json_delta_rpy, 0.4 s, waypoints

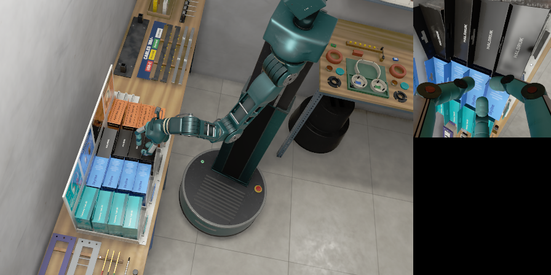R 427 -342 237, 26 -34 -90, 4 94 -34, 24, tips 0 -21 153, 18 10 152, -18 10 152. Base. Camera 1097 7 1594, -52 -10 -85, -42 90 15

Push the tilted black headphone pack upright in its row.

{"arm": {"position": {"x": -2.3, "y": -80.6, "z": 34.4}, "rotation": {"roll": -12.1, "pitch": 13.9, "yaw": 10.5}, "thumb": {"thumb_x": 0.0, "thumb_y": -0.7, "thumb_z": -0.4}, "index": {"index_x": -0.1, "index_y": 0.4, "index_z": 0.0}, "middle": {"middle_x": 0.0, "middle_y": 0.3, "middle_z": 0.0}}}
